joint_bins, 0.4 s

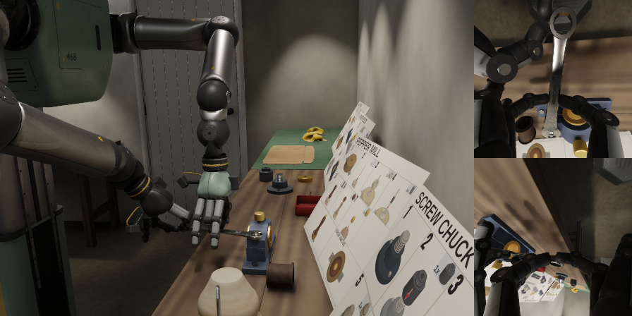R joints 52 47 -110 127 -6 -50 -48, 358 -40 76, 39 43 -81, -91 32 -27, 5, tips 0 -12 129, 23 102 129, 0 11 131, -23 101 131. L joints 89 1 -123 91 -53 -3 80, 452 -39 79, 1 -6 -100, 16 99 -6, 11, tips 0 16 129, 23 -78 145, 0 -12 132, -23 -78 145. Torso joints 915. Base. Camera 676 -868 435, -20 96 -21, 98 19 -4

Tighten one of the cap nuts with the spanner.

125 123 130 127 130 118 133 12 128 128 128 128 128 128 128 128 128 128 128 128 129 129 127 128 129 130 120 0 128 128 128 128 128 128 128 128 128 128 128 128 128 128 128 128
